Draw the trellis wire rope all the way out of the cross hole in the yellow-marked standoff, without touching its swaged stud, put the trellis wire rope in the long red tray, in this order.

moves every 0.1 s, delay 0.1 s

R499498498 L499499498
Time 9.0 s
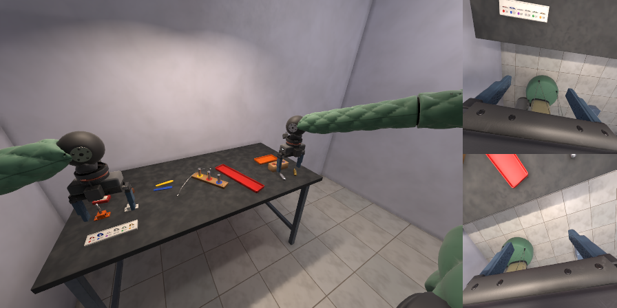C526 R571600422500600500593500537110e656509334 L408594344500600500593500537110e317555258

R500498498
R501498499
R503497500501501500500 L500499499
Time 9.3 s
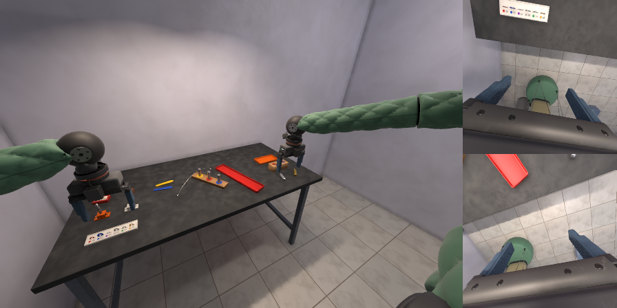C526 R571600422500600500593500537110e656509334 L408594343500600500593500537110e317555258

R504497500501502501500
R506496501501502501500
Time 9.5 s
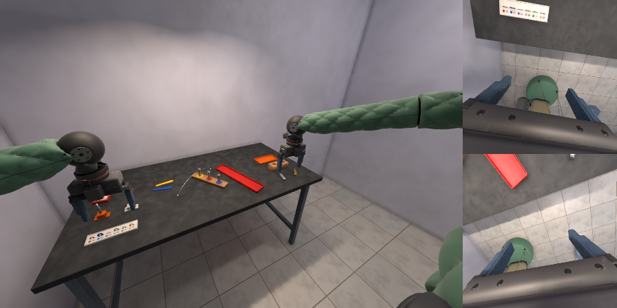C526 R572600422499600501593501536110e657510333 L408594344500600500593500537110e317555258

R509496502501502501500
R511495502501503501500
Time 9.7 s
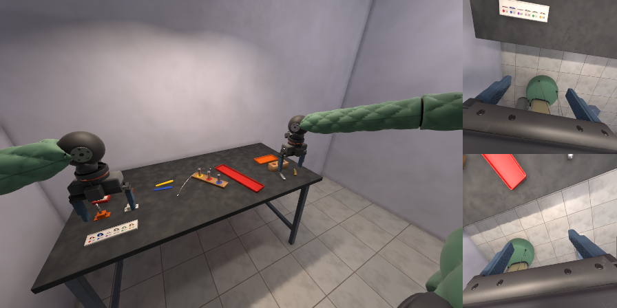C526 R574600423498600501594501535110e658511332 L408594344500600500593500537110e317555258

R512496502501504502500
R514495503502505502500
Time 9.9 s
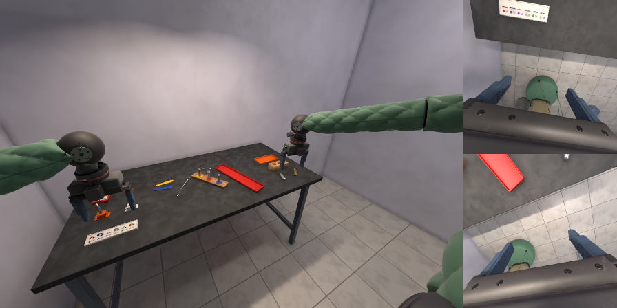C526 R576599424497600502595502532110e660513331 L408594344500600500593500537110e317555258

R515495504502505502500
R517495504502506503500
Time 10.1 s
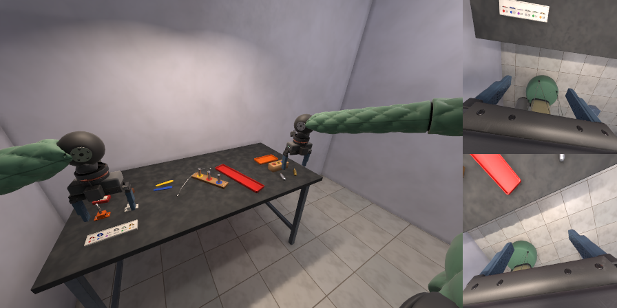C526 R579598425495600504596503528110e663516329 L408594344500600500593500537110e317555258

R518497504502506503500
R519497504502506503500
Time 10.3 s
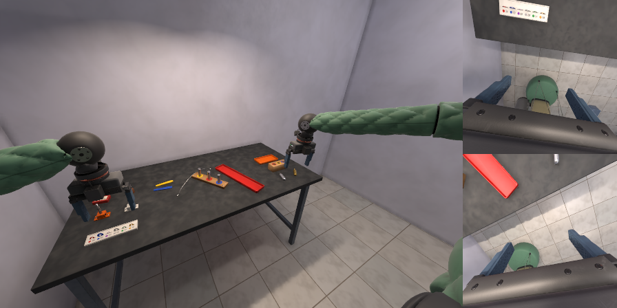C526 R583598427493600505597506524110e666520326 L408594344500600500593500537110e317555258

R520497505502506503500
R521499505502507504500
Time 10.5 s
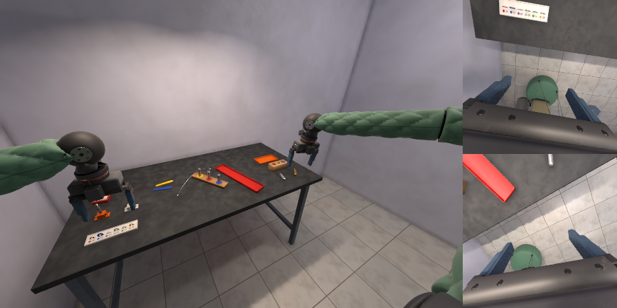C526 R587598428491599507598508520110e668524324 L408594344500600500593500537110e316555258

R521500505502508504500
R520500504502508504500e507514494
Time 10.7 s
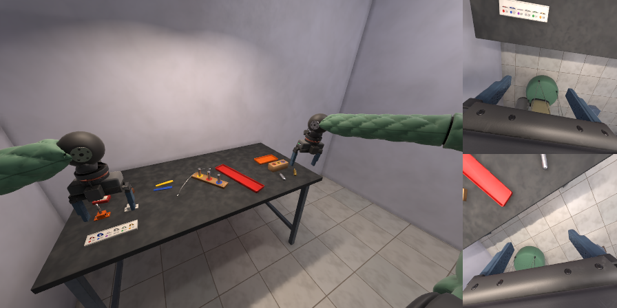C526 R592598430488599509598511514110e671529321 L408594344500600500593500537110e316555258

R521502504501508505500e507515494
R520504504501507506500e507518494
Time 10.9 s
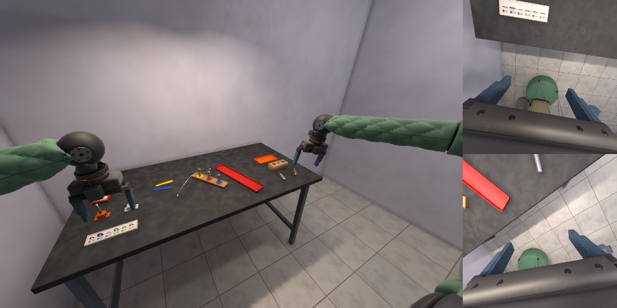C526 R596599431485598510599514509110e674535319 L408594344500600500593500537110e316555258

R520506504501508506500e507523494
R519507504501508506500e506530496
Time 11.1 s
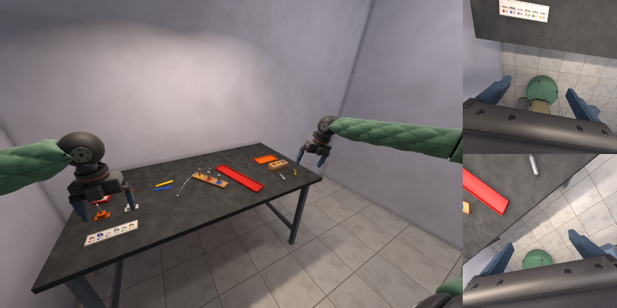C526 R600601433481597512598519503110e676542317 L407594344500600500593500537110e316555258

R516509504501508506500
R514512504501508506500
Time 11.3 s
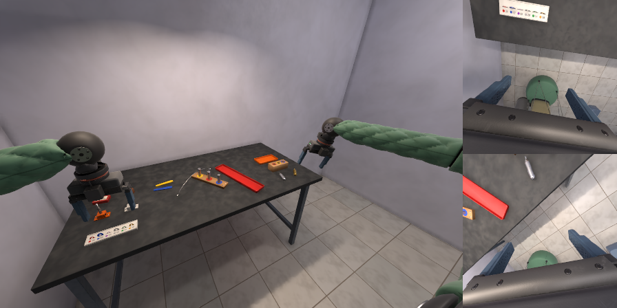C526 R603603434477596514597524498110e678553316 L407594344500600500593500537110e316555258

R511513504501508506500
R508514504500507507500e500519500 Le501502504
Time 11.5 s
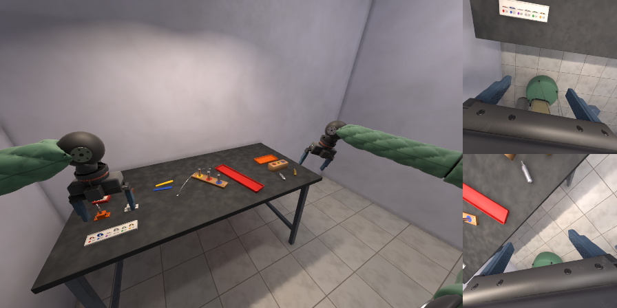C526 R606606436473595516596528492110e678564315 L407594344500600500593500537110e316555258

R504515505500507507500e498517502
R501516506500507508500e496522504
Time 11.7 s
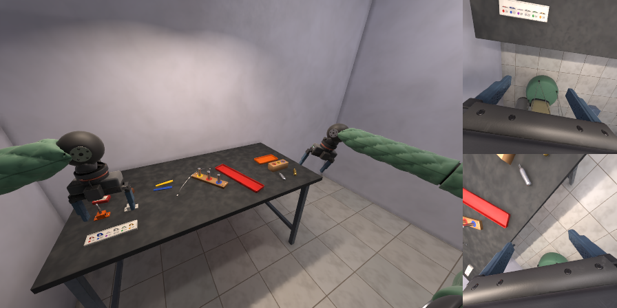C526 R606609439469593517593534487110e678568315 L407593344500600500593500537110e316554258

R497517506500506508500e494529505
R492519508499505508500e490538510
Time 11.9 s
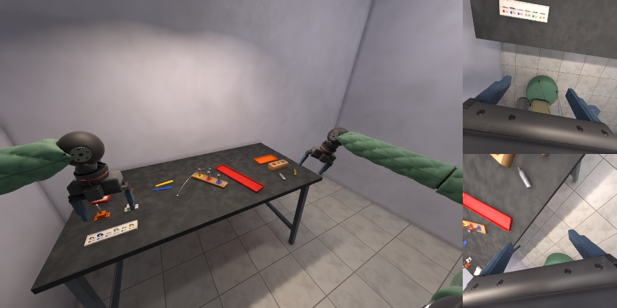C526 R606614441464592518590539482110e677573315 L407594344500600500593500537110e316554258

R486518512499505508500e485545515
R480517514500505508500e481550517
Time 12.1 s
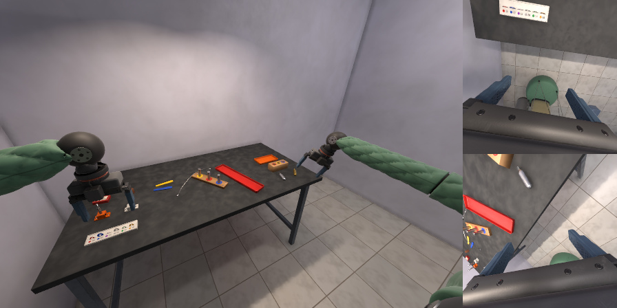C526 R603618444459590518587544479110e675580317 L407594344500600500593500537110e316554258

R475517514499504508500e477552519
R470516515499503508500e473550523
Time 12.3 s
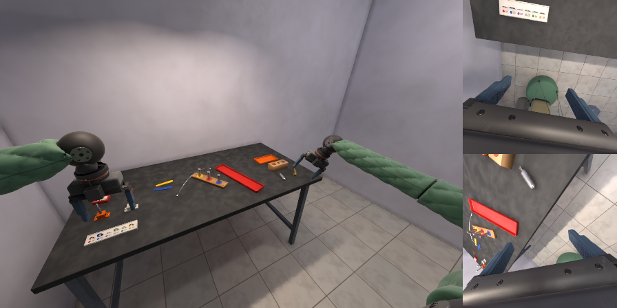C526 R598622447455587519584549476110e671590320 L407594344500600500593500537110e316554258

R465513516499503508500e470547525
R461511517499502508500
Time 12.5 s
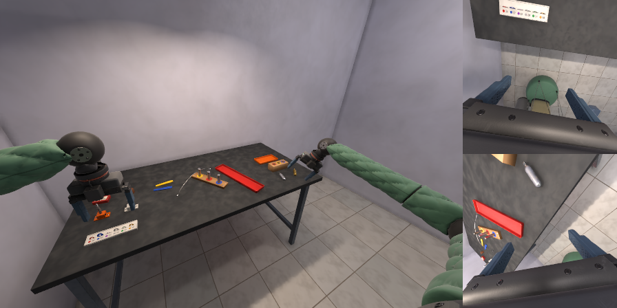C526 R591626451450584519580554473110e666599324 L407594344500600500593500537110e316554257

R456509517498502507500
R451507518498501507500
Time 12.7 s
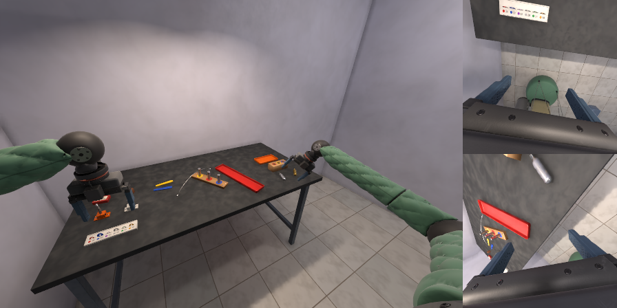C526 R582628455445582518577557471110e659606330 L407594344500600500593500537110e316554257

R448503518499500507500
R443500517499499507500
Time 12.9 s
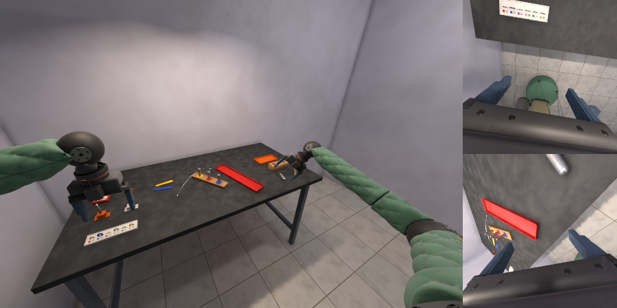C526 R571629459441579517574561471110e652612335 L408594344500600500593500537110e316554257

R440497517499499506500
R436494516499499505500
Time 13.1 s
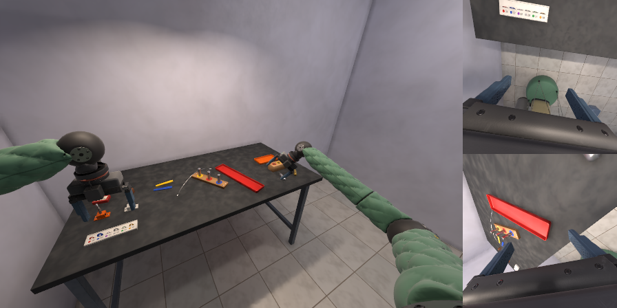C526 R558629462438577515571564471110e643617342 L408594343500600500593500537110e317554257

R435492515499499504500
R432492515499498504500
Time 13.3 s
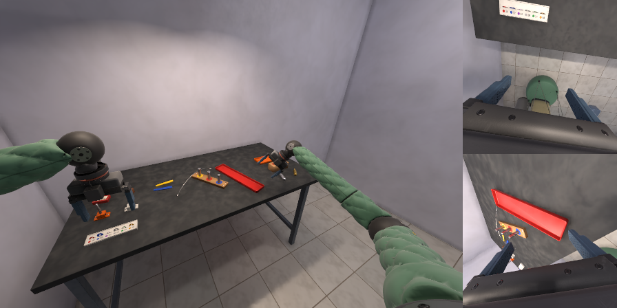C526 R545628466435575513570566470110e634621348 L408594343500600500593500537110e317554257

R431492514499498503500
R431493512499498501500e446503534
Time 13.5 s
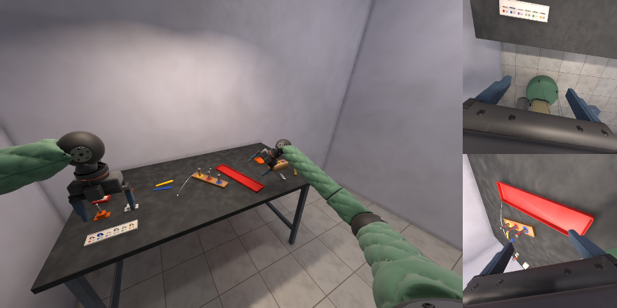C526 R530627469433573511568567471110e623623355 L408594343500600500593500537110e317554257

R432496510498498499500e446499532
R434498507497498497500e445497530
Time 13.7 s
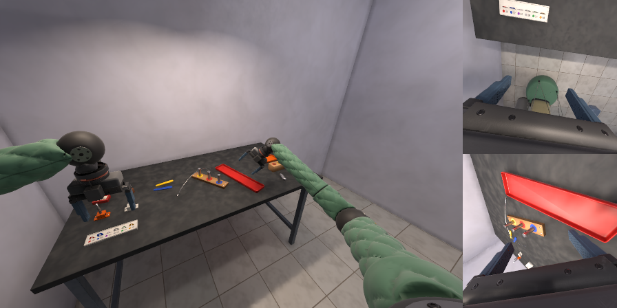C526 R516626471433574509569566471110e613622361 L408594343500600500593500537110e317554257

R434501505497498495500e443495529
R437502503496499494500e444492527
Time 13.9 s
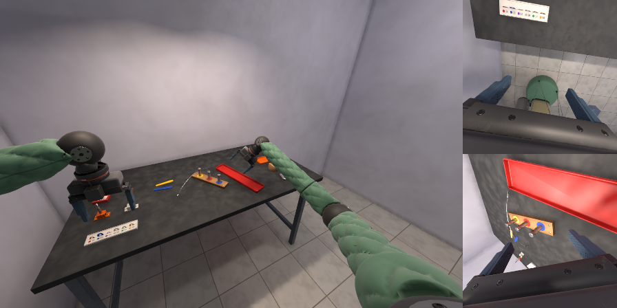C526 R502627473436576506572563470110e602621367 L408594343500600500593500537110e317554257

R439504500495499493500e444489525
R443504497495500491500e446486522
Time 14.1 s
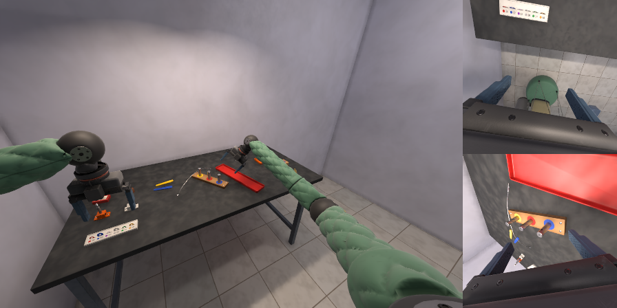C526 R489628473440580502575558469110e592619372 L408594343500600500593500537110e317554257

R445503495496500490500e445484521
R450501494496500489500e446483519
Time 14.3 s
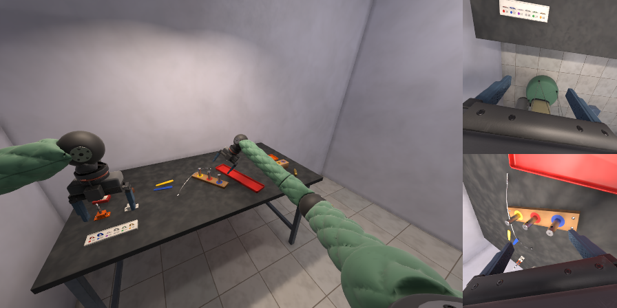C526 R477630472446584499579551467110e582616376 L408594343500600500593500537110e318554257

R454500493496500488500e447481517
R458499492496501488500e449479515
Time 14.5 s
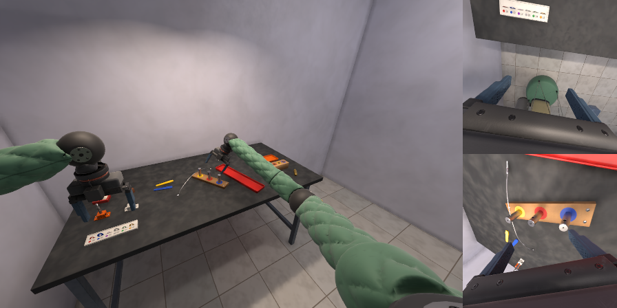C526 R467630471454588496584543465110e572612379 L408594343500600500593500537110e318554257

R462497492497502488500e452478513
R465494492498502489500e453478511
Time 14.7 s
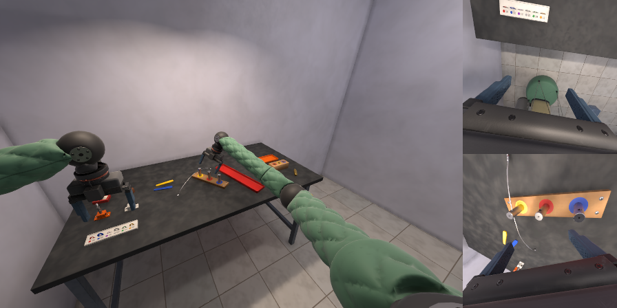C526 R458630469462592495587534463110e564608382 L408594343500600500593500537110e318554257

R469492492499501489500e455479508
R471491492500502489500e456478507
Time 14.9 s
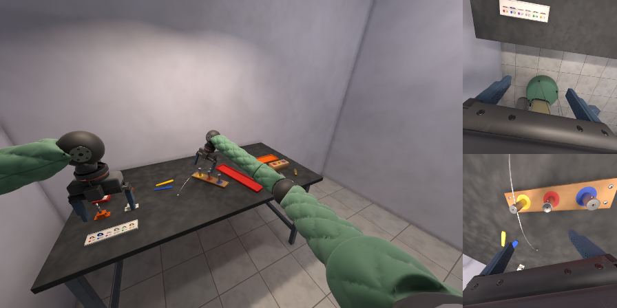C526 R451629468469595494589526462110e556604383 L409594343500600500593500537110e318554257

R475491493500502489500e459478505
R477490494500502490500e460479503
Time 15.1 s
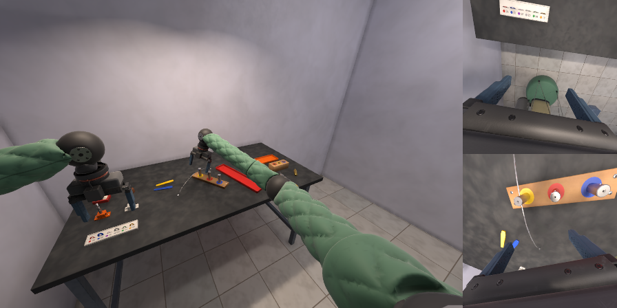C526 R446627466477597494590519461110e550599384 L409594343500600500593500537110e318554257

R480489495501502491500e463480502
R483489495502502492500e466481502
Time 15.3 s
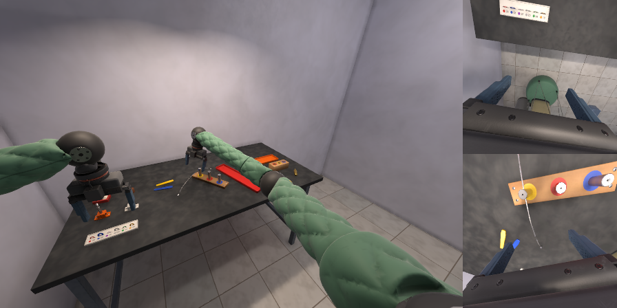C526 R441625465484599495590513459110e544595385 L409594343500600500593500537110e318554257

R486489495502502492500e469482500
R488489495502503493500
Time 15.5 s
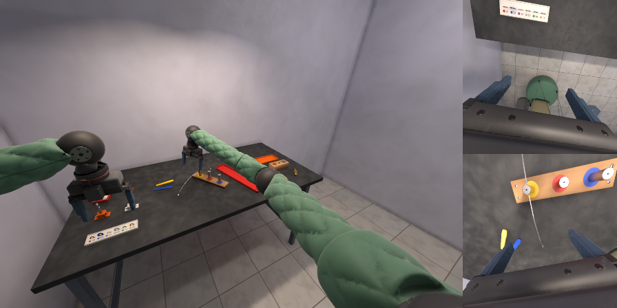C526 R438623464490599497590508458110e539592385 L409594343500600500593500537110e318554257

R490490496501502494500
R491491496501502495500
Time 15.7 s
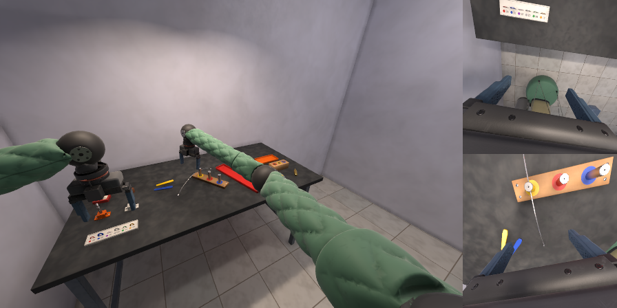C526 R435621464494600498590504457110e535589386 L409594343500600500593500537110e318554257

R493493497501502496500
R495493497501501497500
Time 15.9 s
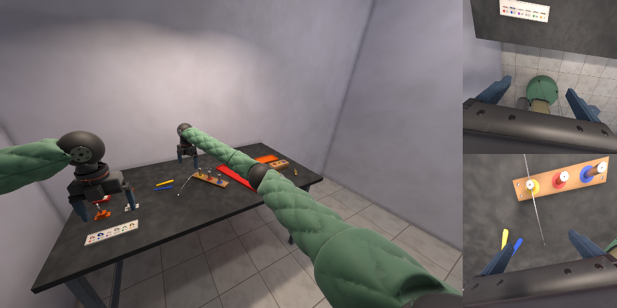C526 R433620463498600499589502455110e533588385 L409594343500600500593500537110e318554257

R497494498501500498500
R499495498501500499500
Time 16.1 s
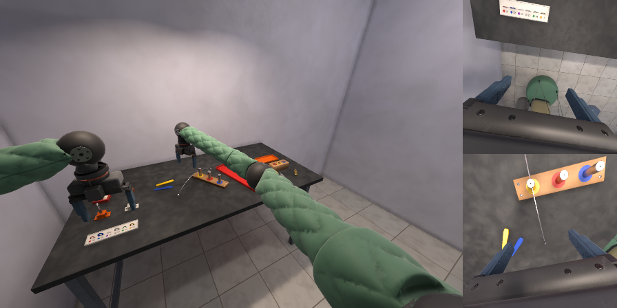C526 R432619463499600499589500455110e531587385 L409594343500600500593500537110e318554257

R500497499501501499500
R501498499
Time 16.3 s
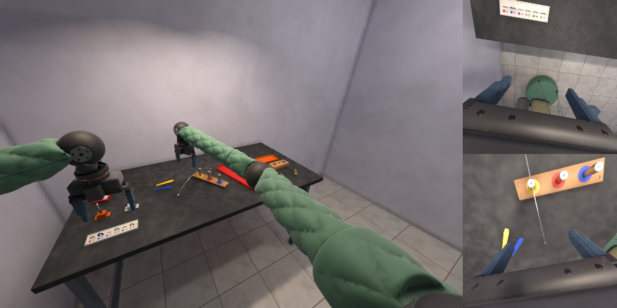C526 R432619463500600500589500455110e531586385 L409594343500600500593500537110e318554257

R501499499500500500500
hold
hold
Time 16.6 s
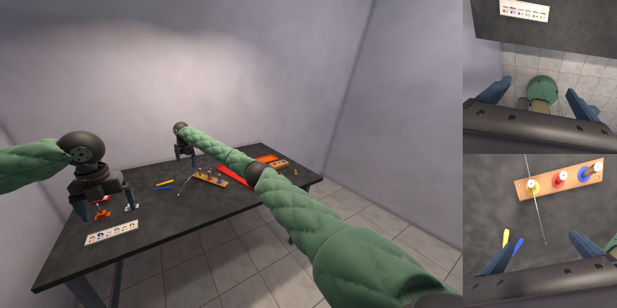C526 R432619463500600500589500455110e531586385 L409594343500600500593500537110e318554257

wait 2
R503497498
hold
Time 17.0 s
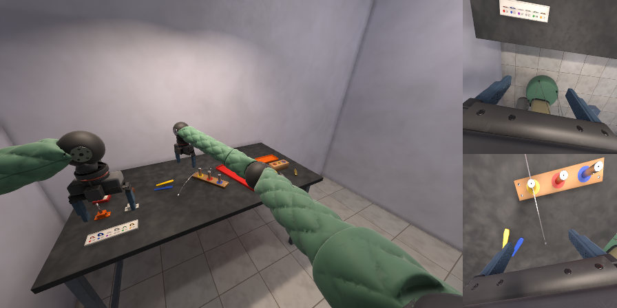C526 R432619463500600500589500455110e531586385 L409594343500600500593500537110e318554257

R503497498
hold
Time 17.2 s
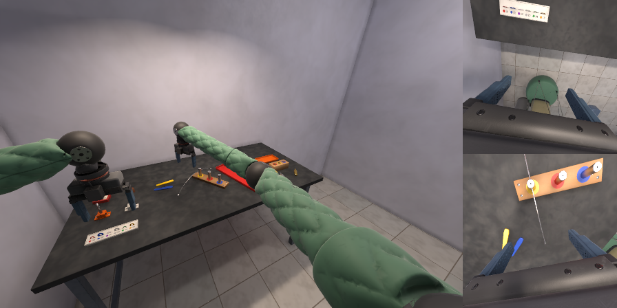C526 R432618463500600500589500455110e531586385 L409594343500600500593500537110e318554257

hold
hold
R504506504500500500460
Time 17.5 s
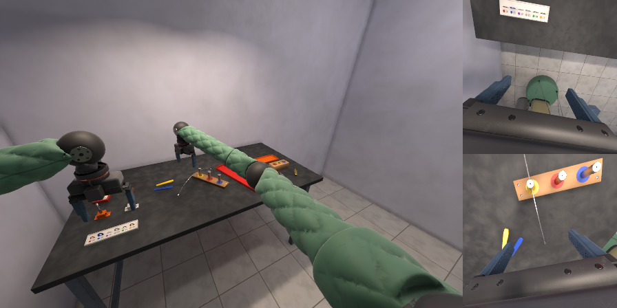C526 R432618463500600500589500455110e531586385 L409594343500600500593500537110e318554257

R508514511500500500460
R513523518500501500460e487500497
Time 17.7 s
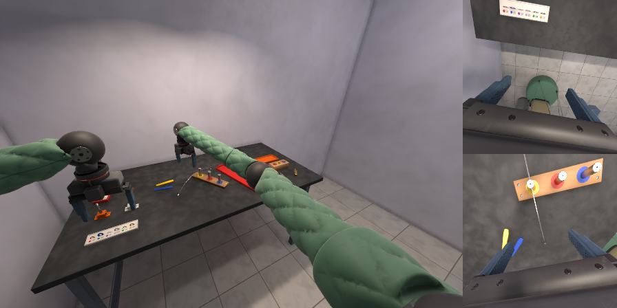C526 R433621464501600500589500455110e531587385 L409594343500600500593500537110e318554257

R515529522500501501460e486500497
R516534523500501501460
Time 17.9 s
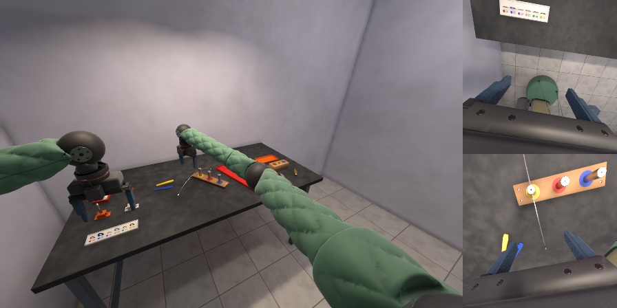C526 R436626469500600500589499454072e531587385 L409594343500600500593500537110e318554257

R515536520500501500469
R512534514
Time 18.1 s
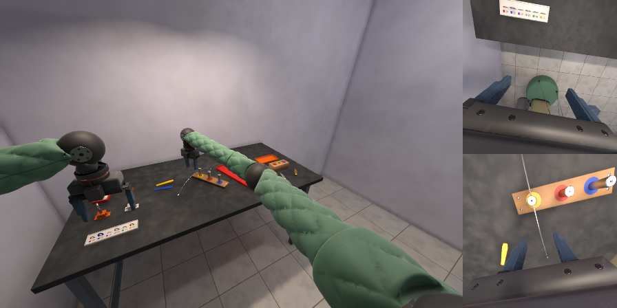C526 R439634474500600499588500453034e529589384 L409594343500600500593500537110e318554257

R507529508501500500500
R504520503
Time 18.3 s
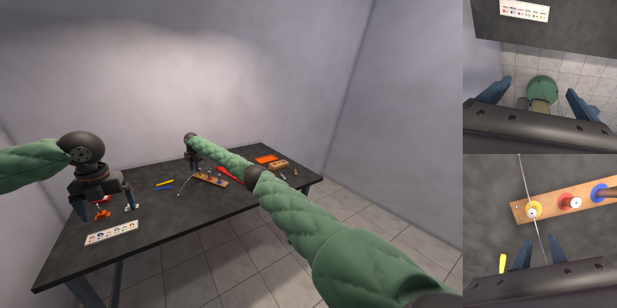C526 R441642476500600499588499453033e528591383 L409594343500600500593500537110e318554257

R503513500
R502505499
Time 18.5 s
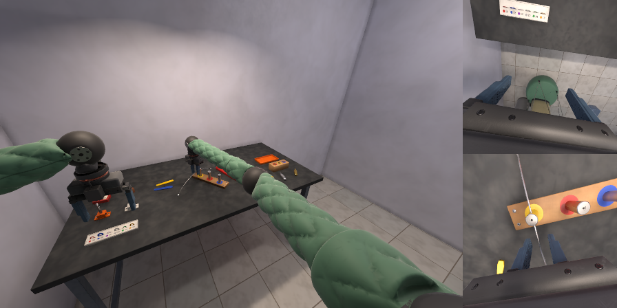C526 R441646477500600500588499453033e528592383 L409594343500600500593500537110e318554257

R501501499
hold
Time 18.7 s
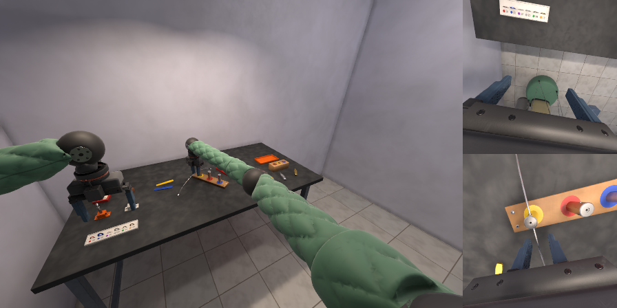C526 R441647477500600500588500453033e528593383 L409594343500600500593500537110e318554257

R501498499500500500467
hold
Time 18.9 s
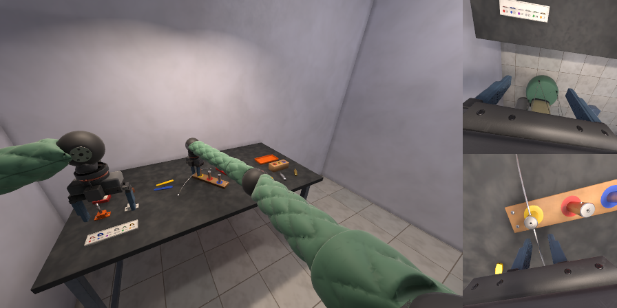C526 R441647477500600500588500453033e527593383 L409594343500600500593500537110e318554257

hold
R502498498
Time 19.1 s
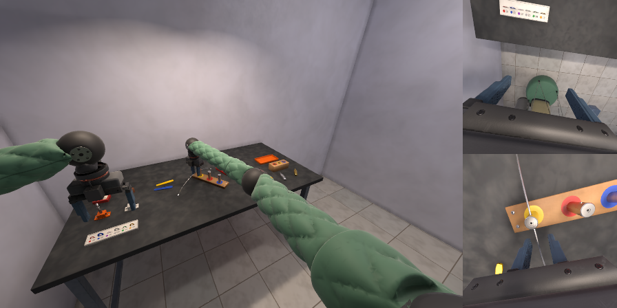C526 R441647477501600500588499453022e527593383 L409594343500600500593500537110e318554257

hold
hold
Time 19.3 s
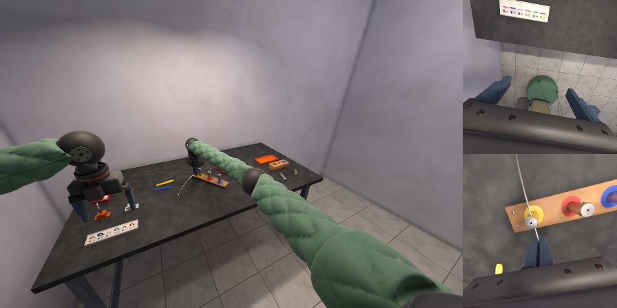C526 R441647477501600500588499453001e528593383 L409594343500600500593500537110e318554257

R499498495
R495498487
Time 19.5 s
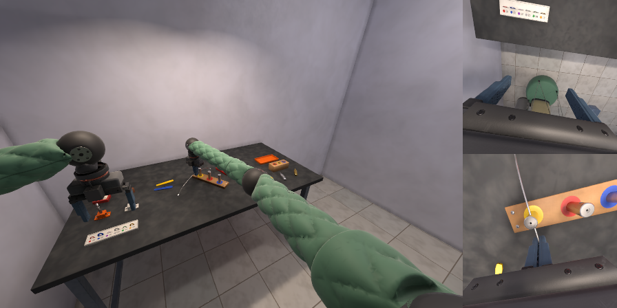C526 R441647477501600500588499453001e528593383 L409594343500600500593500537110e318554257

R491498479
R487499473e496507496
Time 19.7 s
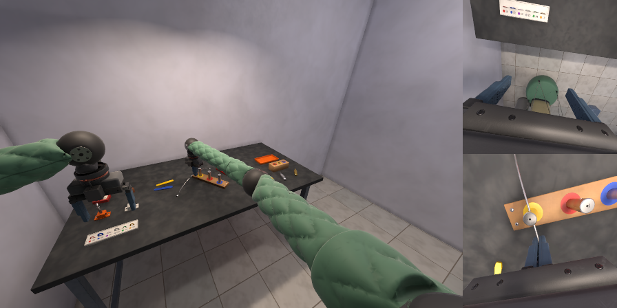C526 R440647474501600500588500453001e530595383 L409594343500600500593500537110e318554257

R485499470
R485498469
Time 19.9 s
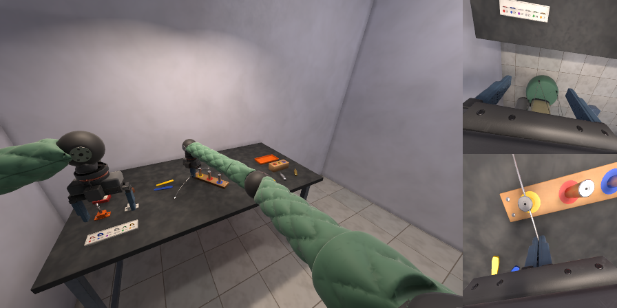C526 R436647468500600500588500453001e532597383 L409594343500600500593500537110e318554257

R485498470
R485499471
